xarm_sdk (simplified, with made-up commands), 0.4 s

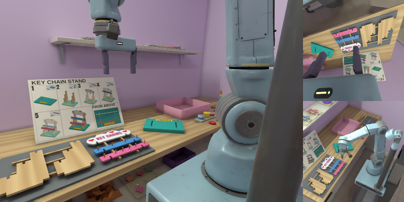R 332 236 1123, -1 0 -100, 8 100 0, 72. Base. Camera -100 437 1151, 74 -62 -24, -64 -77 3
arm.set_servo_cartesian([332.3, 235.7, 1123.2, -180.0, -0.8, 175.4])
arm.set_gripper_position(850)
base.move(0.0, 0.0, 0.0)

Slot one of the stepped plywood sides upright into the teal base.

arm.set_servo_cartesian([391.8, 241.0, 1054.3, -174.5, -5.3, 135.9])
arm.set_gripper_position(555)
base.move(-0.1, 0.4, 0.0)
